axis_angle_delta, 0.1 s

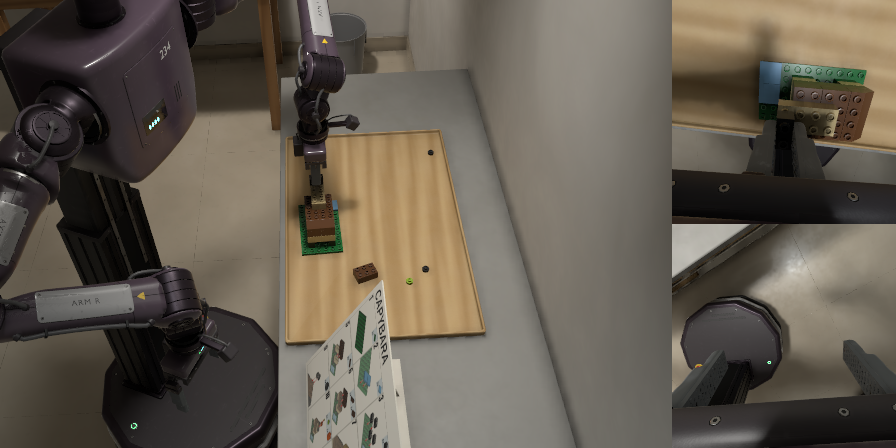R 305 -298 128, 0 0 -100, 0 -100 0, 110. L 304 257 142, -1 0 -100, 45 -89 -1, 15. Base. Camera 824 -846 1286, -27 63 -73, 93 37 -3

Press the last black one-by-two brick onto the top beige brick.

right position: 0.0 0.0 0.0
left position: 0.1 0.0 -0.7; rotation: 0.18 -0.97 0.15 0.1; gripper: 0.0
base: 0.0 0.0 0.0
